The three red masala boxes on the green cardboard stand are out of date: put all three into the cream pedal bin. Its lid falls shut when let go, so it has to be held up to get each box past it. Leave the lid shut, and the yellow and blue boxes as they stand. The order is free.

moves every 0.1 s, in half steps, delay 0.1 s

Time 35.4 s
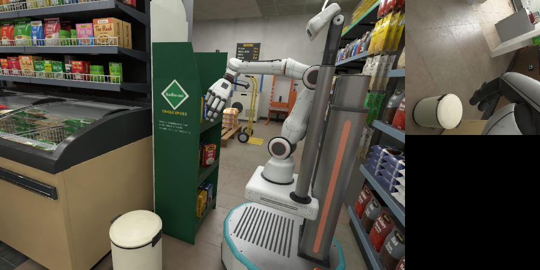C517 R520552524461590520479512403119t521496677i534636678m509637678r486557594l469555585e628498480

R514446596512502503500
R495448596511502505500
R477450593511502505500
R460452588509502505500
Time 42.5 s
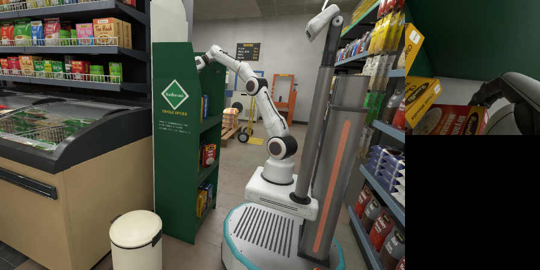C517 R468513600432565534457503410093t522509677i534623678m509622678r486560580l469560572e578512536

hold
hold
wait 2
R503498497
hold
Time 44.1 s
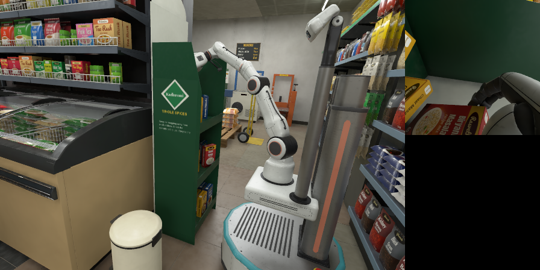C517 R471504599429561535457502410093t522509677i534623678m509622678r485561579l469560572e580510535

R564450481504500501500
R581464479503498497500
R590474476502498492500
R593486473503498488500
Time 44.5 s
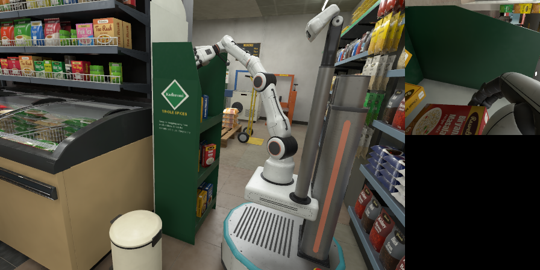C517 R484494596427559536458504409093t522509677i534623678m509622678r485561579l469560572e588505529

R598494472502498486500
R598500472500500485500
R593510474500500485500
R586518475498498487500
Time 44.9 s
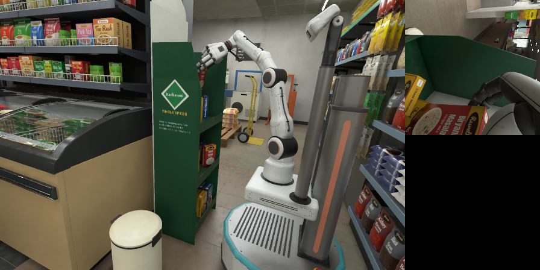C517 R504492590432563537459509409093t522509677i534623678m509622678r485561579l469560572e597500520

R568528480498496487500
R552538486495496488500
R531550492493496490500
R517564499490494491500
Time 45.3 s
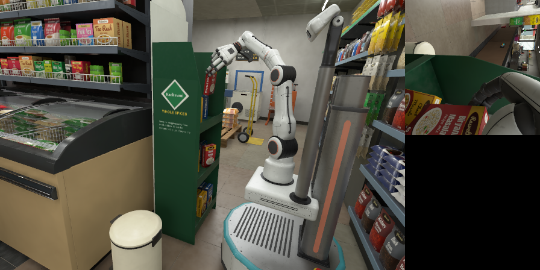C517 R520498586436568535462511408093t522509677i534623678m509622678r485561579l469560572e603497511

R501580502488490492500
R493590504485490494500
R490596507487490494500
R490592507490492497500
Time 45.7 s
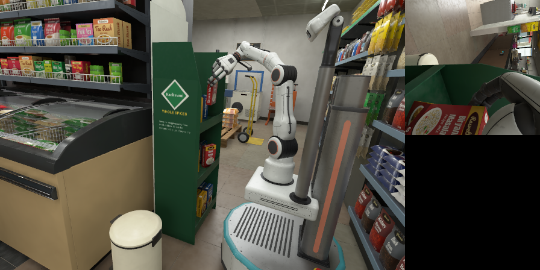C517 R521514585437574525468505405093t522509677i534623678m509622678r485561579l469560572e603497511

R493578504494496498500
R498568501496498499500
R501556498
R502544499
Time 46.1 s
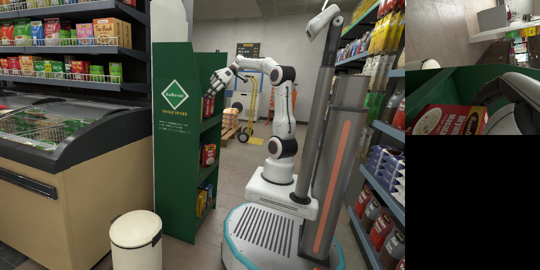C517 R519533586437576518472500404093t522509677i534623678m509622678r485561579l469560572e602497512

R502532499
R502522501
R500510500
R501504498
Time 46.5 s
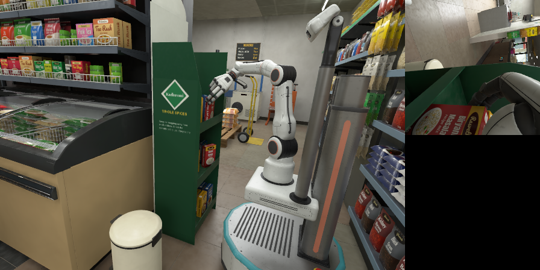C517 R519541586437576518472500404093t522509677i534623678m509622678r485561579l469560572e603497511

Rt503529498i498485499
hold
Rt503522499i499489500m500489499
Rt501508500i500496500m500496500
Rt499500500i500501500m500501500
Rt500499500i500501500m500501500
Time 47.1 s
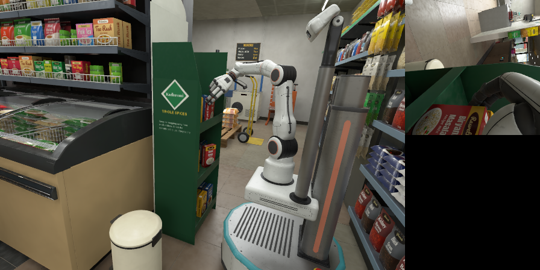C517 R519542586437576519472500404095t521507677i534623678m509623678r485561579l469560572e603497511

Rt500499500i500502500m500502500
Rt500499500i500502500m500502500
Rt500496500i500506500m500507500r500499502l500499502
Rt501491500i500509500m500510500
Rt501493500m500508500r500497508l501497507
Rt500497500m500503500r500498506l502496506
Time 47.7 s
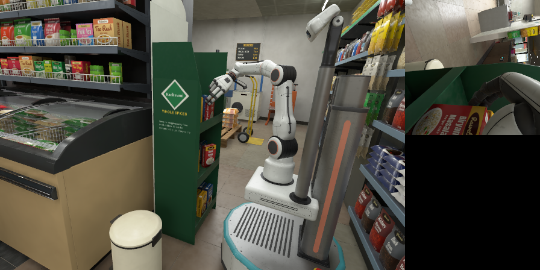C517 R519542586437576518472500404109t521501677i534631678m509631678r485560581l468559573e603497511

R502496499t500501500r501496507l501498508
R504490499r501498505l501499505
R507480498l500501504
R509468496r500500503l501500503
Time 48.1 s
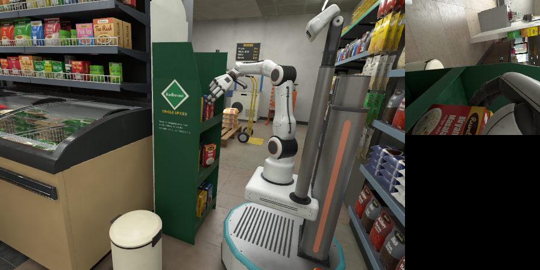C517 R520541586437576518472500404115t521498677i534634678m509634678r486556589l469556582e603497511

R510460495r499501502
R512458495r499501502
R512460495
R509468496r500501501
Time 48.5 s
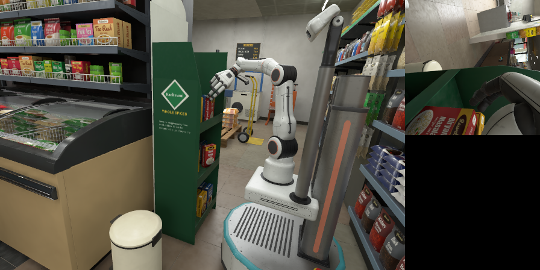C517 R522533585437576519472500404115t521498677i534635678m509634678r486556593l470556585e603497511

R505478497
R502490499
hold
hold
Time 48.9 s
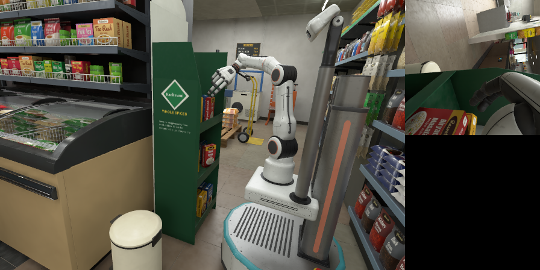C517 R523528585438576519472500404115t521498677i534635678m509634678r486557593l470556585e603497511

hold
R502496499498504499500t500503500i500497500m500497500
R502494499496508499500t500508500i500491500m500492500
R502490499492512500500t500512500i500488500m500488500
R500488500490516499500t500511500i500488500m500488500
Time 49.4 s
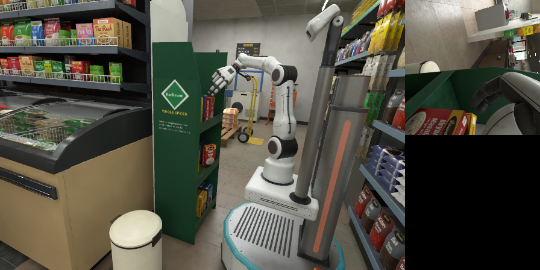C517 R523528585438576519469499405109t521501677i534631678m509631678r486557594l470556585e604497510

R502488501485520500500t500511500i500488500m500488500
R502486501484524499500t500510500i500488500m500488500
R501486502482528499500t500510500i500490500m500490500
R499486502480530498500t500508500i500495500m500495500
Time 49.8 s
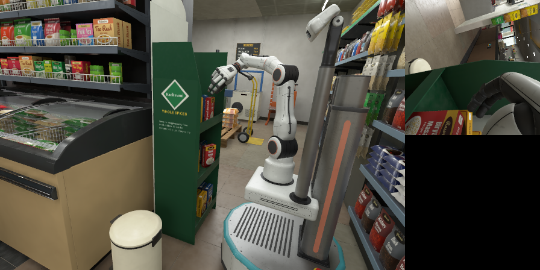C517 R524525585442579520455489411079t522515677i534615678m509616678r486557594l470556585e605497508

R501490502477530500500t500502500i500497500m500497500
R501492502479528500500t500503500i500499500
R499494502479528500500t500501500i500498500m500498500
R499494504477528500500t500506499i500496499m500496499r500500497l500500497
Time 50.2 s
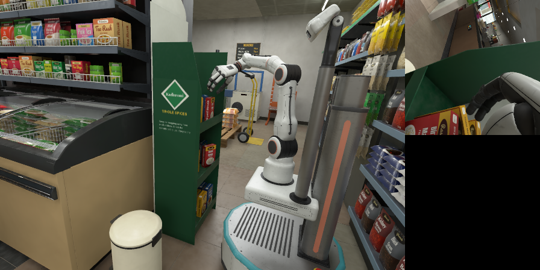C517 R524523586447583519437476426067t522522677i534609678m509609678r486557594l470556585e606496505

R499496504477528500500t500501500i500499500m500499500r500500501l500499500
R499496504477528500500i500501500m500501500r500500501l500500501
R499496504477530500500
R501498504479528500500
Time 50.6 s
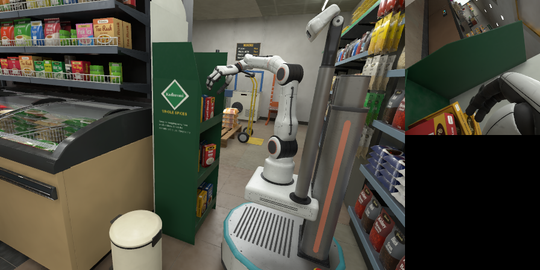C517 R524523587452586514423465447062t521524677i534608678m509608678r486557593l470555584e607496502

R501498504479528500500
R501498504477528502500
R499500504477528502500
R499498504477526502500
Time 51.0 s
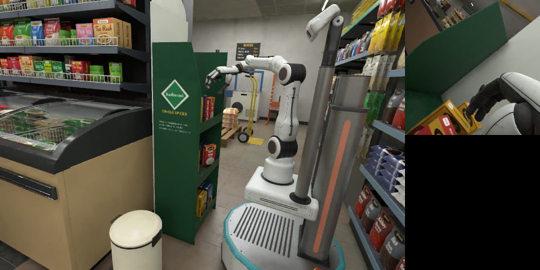C517 R524523588454589508414458472064t521524677i534609678m509609678r486557594l470556585e608495498

R501500504477528502500
R501502504477528502500
R501502504479526502500
R501502504479526500500
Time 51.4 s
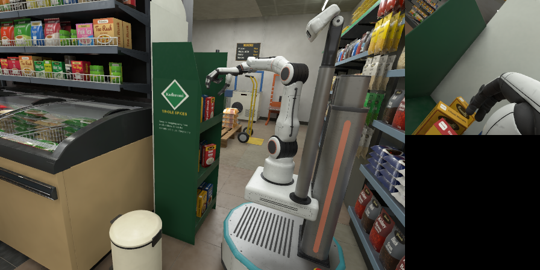C517 R524523588454589501411454499064t521524677i534609678m509609678r486557594l470556585e609495495

R501502504479526500500
R501504502481524501500l500500499
R501506502485518502500
R499504502487514502500
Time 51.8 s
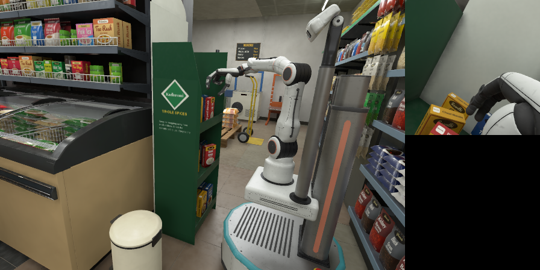C517 R524524589454588495413456523064t521524677i534609678m509609678r486557594l470556585e610495491

R499506502491512502500
R499506502496508501500l501500500
hold
hold
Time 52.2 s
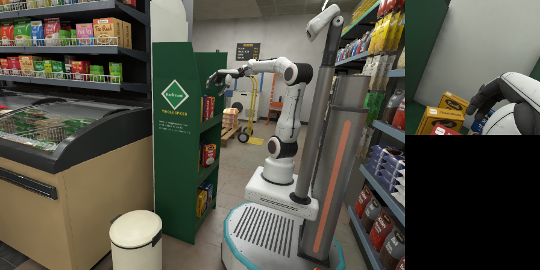C517 R523526590452587492417457534064t521524677i534609678m509609678r486557594l469556584e611496489

hold
R498508501499500498500
R497518503
R494530507
R492538506498500499500
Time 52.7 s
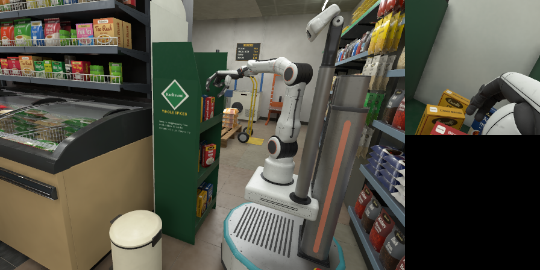C517 R523528590453588492416458535064t521524677i534609678m509609678r486557594l470556585e611495490

R491546508497500497500
R493550509495500496500
R498546508494500498500
R501542504496500499500
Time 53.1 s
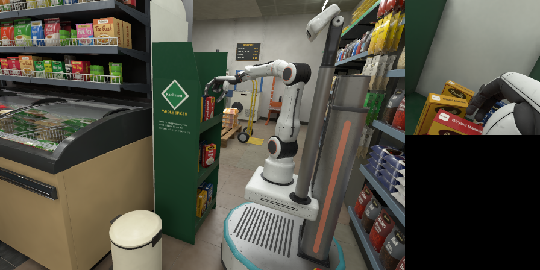C517 R521537592454588489415460535064t521524677i534609678m509609678r486557594l470556585e610495492

R499528502497502497500
R499520502
R500510500
hold
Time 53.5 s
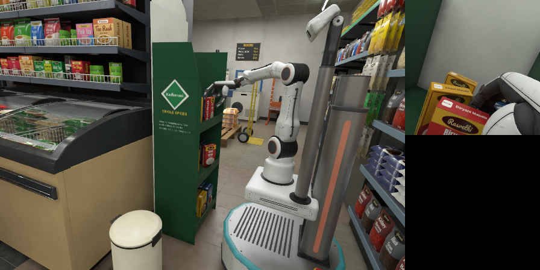C517 R521545592455589487415463537064t521524677i534609678m509609678r486557594l470556585e609495494

hold
hold
Rt500503500i500498500m500497500
Rt500505500i500495500m500495500
Rt500505500
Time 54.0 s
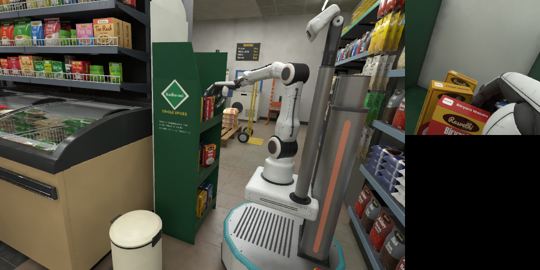C517 R521545592455589487415463537062t521525677i534608678m509608678r486557594l470556585e610495494

Rt500505500i500495500m500495500
Rt500504500i500496500m500495500
Rt500504500i500496500m500495500
Rt500504500i500496500m500495500
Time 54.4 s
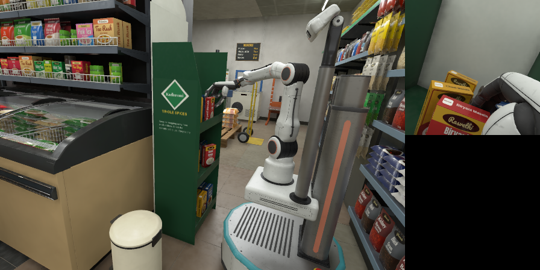C517 R521545592455589487415463537049t522531677i534602678m509601678r486557594l470556585e610495494

Rt500504500i500496500m500495500
Rt500505500i500496500m500495500
Rt500505500i500496500m500495500
Rt500505500i500496500m500495500
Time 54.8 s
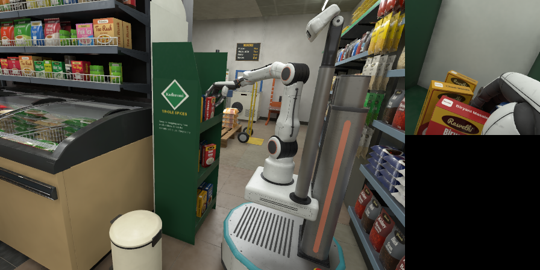C517 R521545592455589487415463537040t522535677i533597678m509595678r486557594l470556585e610495494

Rt499500500i500496500m500501500
Rt500507499i500498500m500497499r500500499
Rt501518495i499494498m500493497r500500496l500500497
Rt502528492i498489497m500487495l501500496
Rt502529491i498487496m499486495r500500496
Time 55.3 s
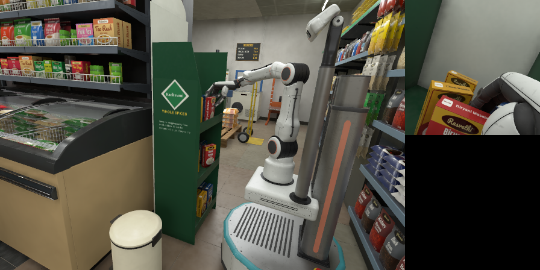C517 R521545592455589487415463537036t522537677i534595678m509594678r486557593l470556584e610495494

R500498500i499486496m499486495r500500496l501501496
R501490502t502527492r500500496
R501482502r500501496l501501497
R501472504i498488497r500501496l500501497
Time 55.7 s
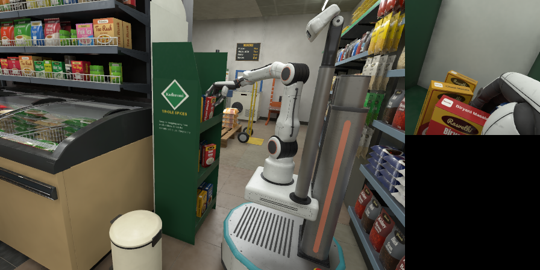C517 R521544592455589487415463537032t522539676i534593677m509592677r486557587l470556579e609495494

R502464507
R502460509r499501496l500501497
R502466507
R501474504r499501497l500501497
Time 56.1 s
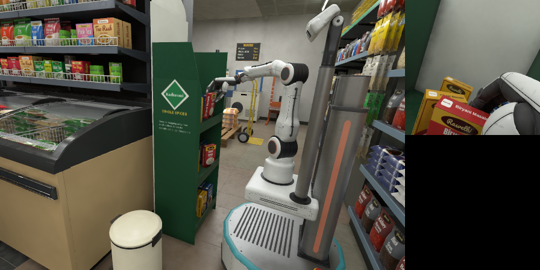C517 R521537594456589487415463537032t522539676i533593677m509592677r486558583l470558575e609495495

R501480502
R499488502r500502498l500501498
hold
hold
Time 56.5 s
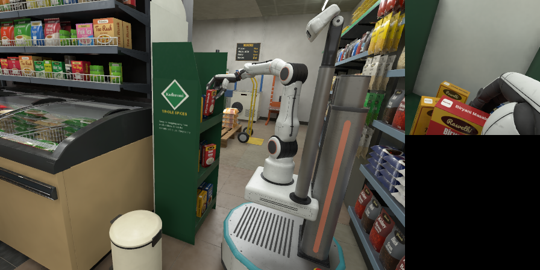C517 R521533595456589487415463537032t522539676i533593677m509592677r486559580l469559573e609495496

Rr500502499
R503498497
R503496488500496500500
R505494476502492501500
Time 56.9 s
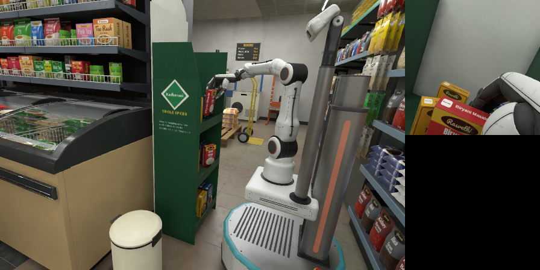C517 R521533594456589487415463537032t522539676i533593677m509592677r486561579l469559572e609495496

R506492458502486501500
R508490444502480501500
R508486429504474501500
R510484415506470502500
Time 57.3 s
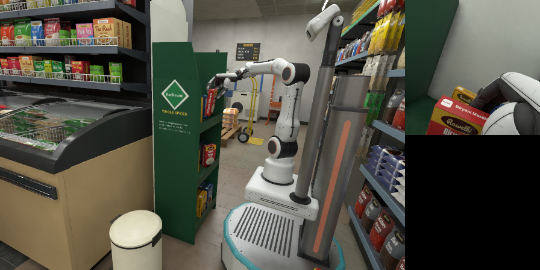C517 R523531585457589484411461526032t522539676i533593677m509592677r486561579l469559572e610495493

R510486405505466504500
R510488399503464503500
R510494393504462501500
R510496393504460501500
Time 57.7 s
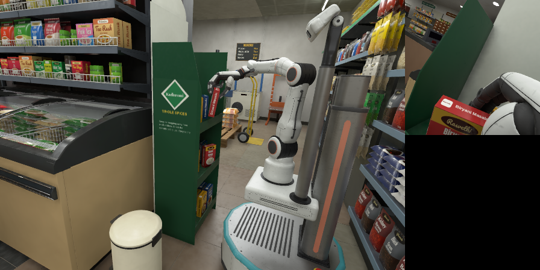C517 R525529564459589479409459501032t522539676i533593677m509592677r486561579l469559572e612496485

R509502396503460503500
R509510396501460502500
R508518398499462502500
R508526400499462502500
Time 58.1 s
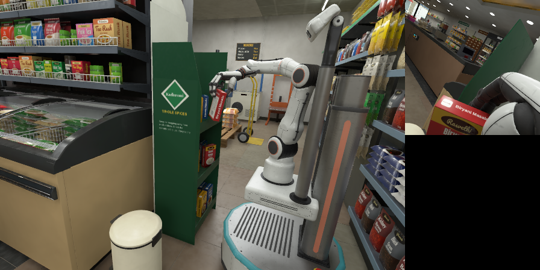C517 R527530541465589472413458474032t522539676i533593677m509592677r486561579l469559572e616497478

R505536404499460502500
R500544404497460503500
R493550407497462503500
R487552407497466503500
